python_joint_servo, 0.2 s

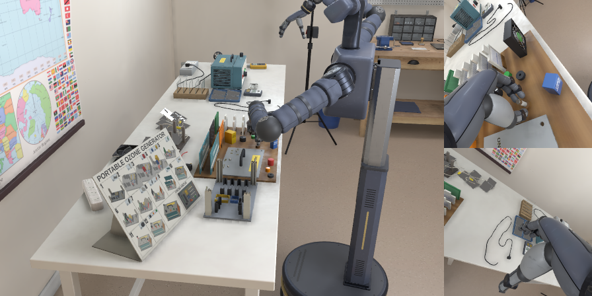R joints 40 123 -11 118 117 -69 19, 361 -411 441, 0 0 -100, 100 0 0, 96, tips 15 -12 123, 21 106 124, 4 106 125, -13 107 122, -28 104 102. L joints 59 46 -84 117 67 -48 -5, 410 59 45, 0 0 -100, -26 97 0, 19, tips 15 -30 124, 23 -64 125, 6 -63 125, -10 -40 66, -22 -39 59. Torso joints 818. Base. Camera -45 1949 909, 29 -86 -42, -95 -32 0
right.servo_j([0.705, 2.152, -0.200, 2.065, 2.051, -1.209, 0.327])
right.gripper.move(0.096)
right.move_thumb(0.015, -0.012, 0.123)
right.move_index(0.021, 0.106, 0.124)
right.move_middle(0.004, 0.106, 0.125)
right.move_ring(-0.013, 0.107, 0.122)
right.move_little(-0.028, 0.104, 0.102)
left.servo_j([1.025, 0.804, -1.459, 2.044, 1.164, -0.845, -0.095])
left.gripper.move(0.019)
left.move_thumb(0.015, -0.030, 0.124)
left.move_index(0.023, -0.064, 0.125)
left.move_middle(0.006, -0.063, 0.125)
left.move_ring(-0.010, -0.040, 0.066)
left.move_little(-0.022, -0.039, 0.059)
torso.move(0.818)
base.move(0.000, 0.000, 0.000)

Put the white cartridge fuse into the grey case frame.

left.gripper.move(0.009)
left.move_thumb(0.015, -0.036, 0.124)
left.move_index(0.023, -0.060, 0.125)
left.move_middle(0.006, -0.058, 0.125)
left.move_little(-0.021, -0.039, 0.059)
